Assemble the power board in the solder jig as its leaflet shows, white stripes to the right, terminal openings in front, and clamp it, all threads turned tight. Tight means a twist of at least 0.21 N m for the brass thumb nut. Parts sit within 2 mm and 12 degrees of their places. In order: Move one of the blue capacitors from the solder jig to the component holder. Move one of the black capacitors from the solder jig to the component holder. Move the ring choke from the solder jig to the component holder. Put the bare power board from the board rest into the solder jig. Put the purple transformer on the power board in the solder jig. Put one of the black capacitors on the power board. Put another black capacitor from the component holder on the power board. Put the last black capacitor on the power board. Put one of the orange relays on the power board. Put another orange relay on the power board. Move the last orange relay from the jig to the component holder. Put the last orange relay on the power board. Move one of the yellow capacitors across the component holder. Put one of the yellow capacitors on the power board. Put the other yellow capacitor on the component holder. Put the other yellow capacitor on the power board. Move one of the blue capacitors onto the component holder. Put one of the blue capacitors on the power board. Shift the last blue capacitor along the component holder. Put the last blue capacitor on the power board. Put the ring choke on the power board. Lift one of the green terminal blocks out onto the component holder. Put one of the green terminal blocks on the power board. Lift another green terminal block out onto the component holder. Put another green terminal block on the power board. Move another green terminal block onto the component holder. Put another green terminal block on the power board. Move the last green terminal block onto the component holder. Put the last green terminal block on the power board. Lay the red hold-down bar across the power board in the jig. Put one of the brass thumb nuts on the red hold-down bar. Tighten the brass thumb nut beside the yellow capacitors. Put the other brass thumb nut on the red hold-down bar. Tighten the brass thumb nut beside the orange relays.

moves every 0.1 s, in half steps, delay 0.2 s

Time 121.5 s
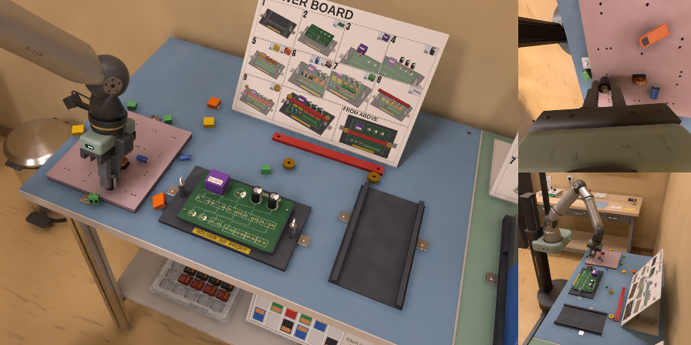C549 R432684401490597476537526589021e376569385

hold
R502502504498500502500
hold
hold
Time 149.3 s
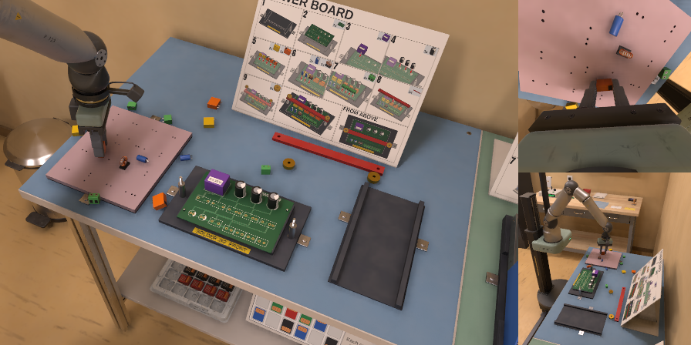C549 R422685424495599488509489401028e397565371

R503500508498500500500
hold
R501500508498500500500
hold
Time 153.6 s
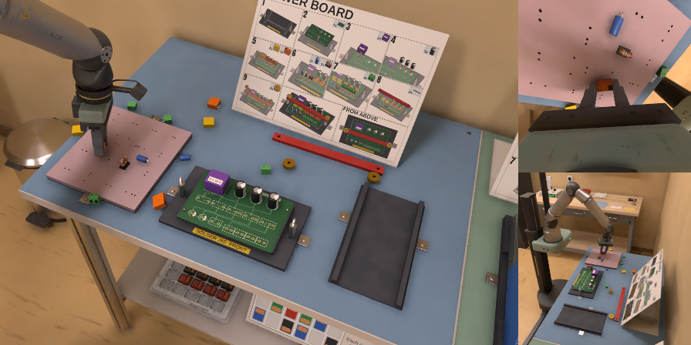C549 R422684424493598483509483402028e398567373

hold
R503500508500500498500
hold
R503500508500498500500
R503498508498498500500
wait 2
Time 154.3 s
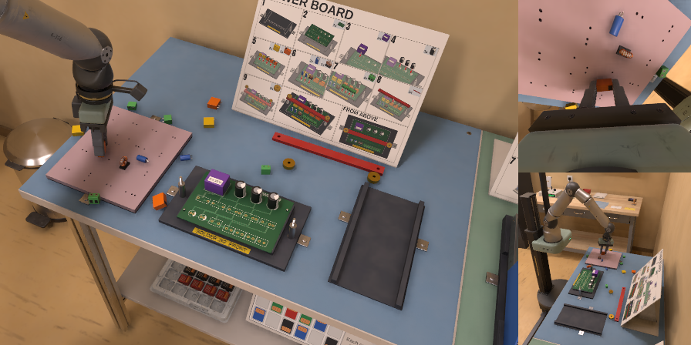C549 R422684424492598483509484402028e398567373

hold
R503498508498500500500
hold
R503498508498498500500
hold
R503498508496498500500
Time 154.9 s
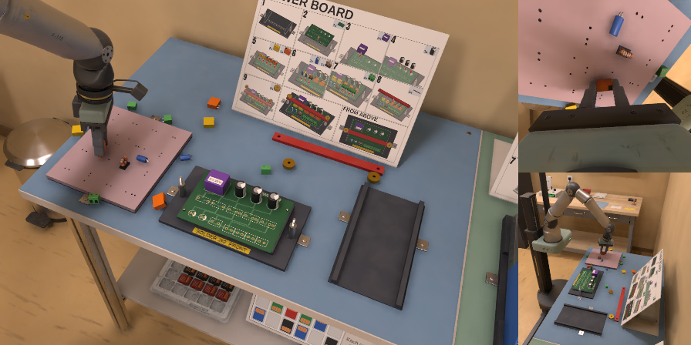C549 R422684424492598482509483402028e398567373

hold
hold
hold
hold
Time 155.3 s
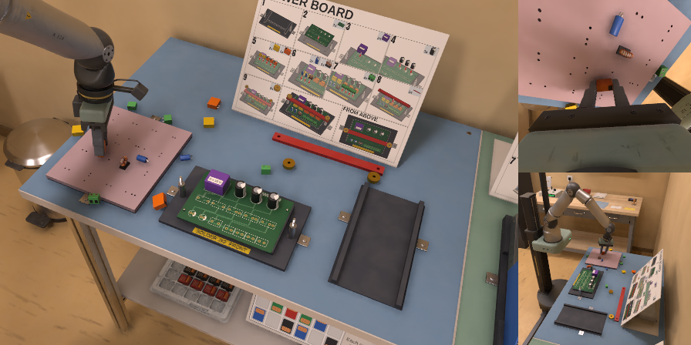C549 R422684424491598481509482402028e398568373

hold
hold
R503496510
R503494510
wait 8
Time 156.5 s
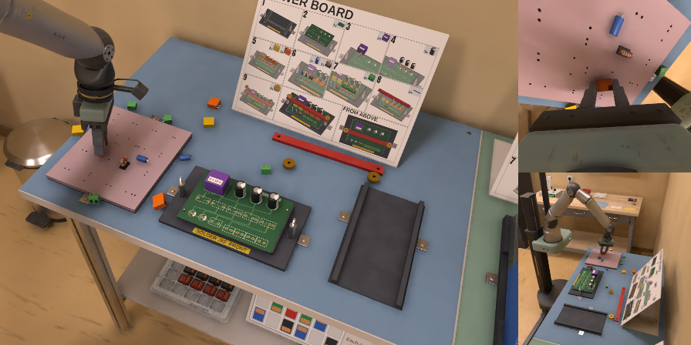C549 R422684424491598480509481402028e398568374

hold
R503494510498498500500
hold
hold
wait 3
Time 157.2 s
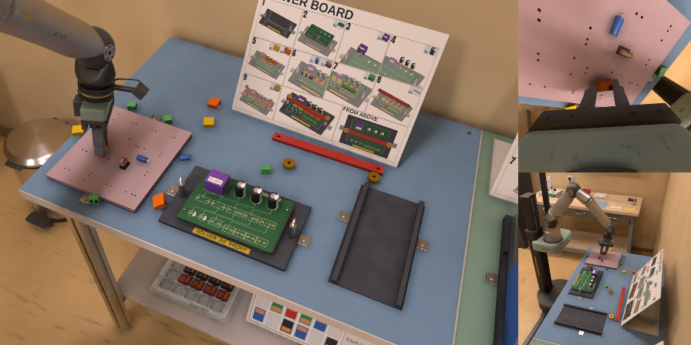C549 R422684424491597479509480402028e399568374

hold
hold
R503494510498498500500
hold
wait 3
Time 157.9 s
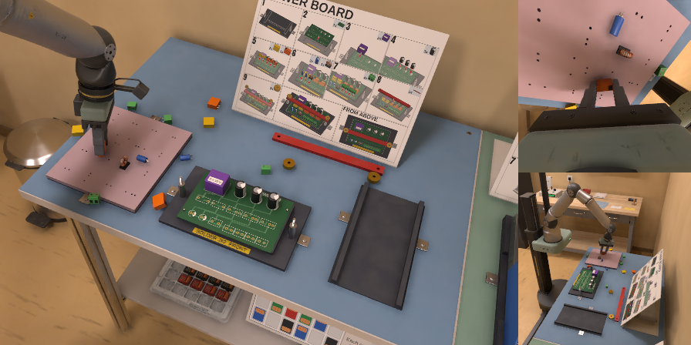C549 R422684424491597479509480403028e399568374

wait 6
R503494510
hold
hold
hold
R503494510500498500500
hold
hold
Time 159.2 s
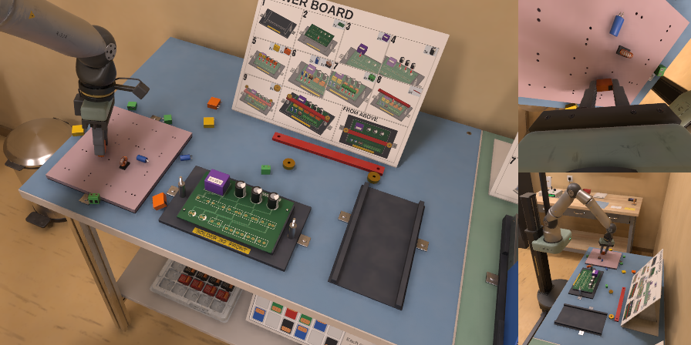C549 R422684424490597478509479403028e399569375

hold
R503494510498498500500
hold
hold
hold
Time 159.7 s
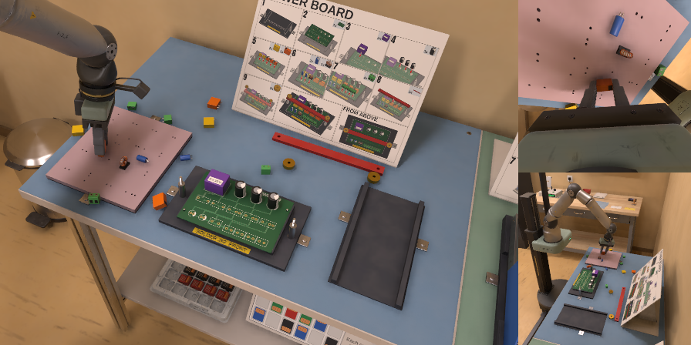C549 R422684424490597477509478403028e399569375

hold
hold
hold
hold
hold
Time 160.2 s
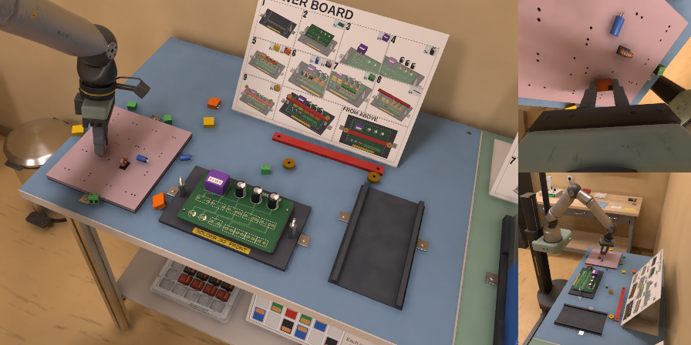C549 R422684424490597476510477403028e399569375

hold
R503496508498502498500
R503496508494502500500
R503496508494502500500
